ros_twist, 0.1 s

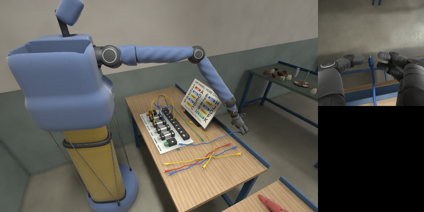R -47 -1240 883, 0 -51 -86, -99 -15 8, 30, tips 0 -27 158, 15 25 160, -15 26 160. Base. Camera -990 -474 1847, 82 -6 -57, -8 -100 -2

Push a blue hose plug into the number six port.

twist: {linear: {x: -0.012, y: 0.038, z: -0.079}, angular: {x: 0.00, y: 0.00, z: 0.00}}
gripper: {position: 0.031}
thumb: {thumb_x: 0.000, thumb_y: 0.000, thumb_z: 0.000}
index: {index_x: 0.000, index_y: 0.000, index_z: 0.000}
middle: {middle_x: 0.000, middle_y: 0.000, middle_z: 0.000}
cmd_vel: {linear: {x: 0.000, y: 0.000}, angular: {z: 0.00}}
